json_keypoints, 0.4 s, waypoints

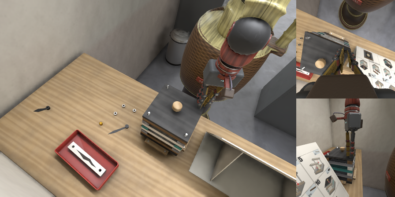R 409 61 196, -1 0 -100, -51 86 0, 12. Base. Camera 813 66 695, -48 -27 -83, -60 80 8
{"arm": {"points": [409.9, 61.5, 315.8, 417.1, 47.1, 195.8, 400.6, 74.9, 195.8]}, "base": [0.0, 0.0, 0.000]}

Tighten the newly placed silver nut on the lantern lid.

{"arm": {"points": [410.3, 61.6, 315.3, 421.0, 40.9, 195.2, 397.4, 82.0, 195.4]}}
